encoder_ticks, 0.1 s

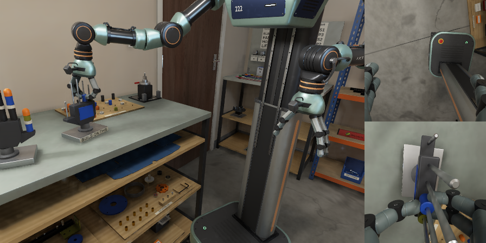R joints 44 4 50 -1 -90 46, 650 -296 992, 7 -7 -99, 66 -75 10, 7, tips 0 -13 129, 12 11 131, -12 12 131. L joints -53 15 141 9 -87 102, 150 262 952, 0 0 -100, 0 -100 0, 126, tips 0 75 145, 12 -74 147, -12 -74 147. Torso joints 891. Base. Camera 764 585 1226, -50 -79 -36, -85 52 4
2552,2098,2617,2039,1024,2568,7,0,-13,129,12,11,131,-12,12,131,1444,2219,3656,2150,1054,3205,126,0,75,145,12,-74,147,-12,-74,147,891,0,0,2048

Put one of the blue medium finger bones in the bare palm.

2549,2099,2621,2040,1023,2568,7,0,-14,129,12,11,131,-12,12,131,1443,2217,3657,2149,1054,3204,126,0,75,145,12,-74,147,-12,-74,147,891,0,0,2048
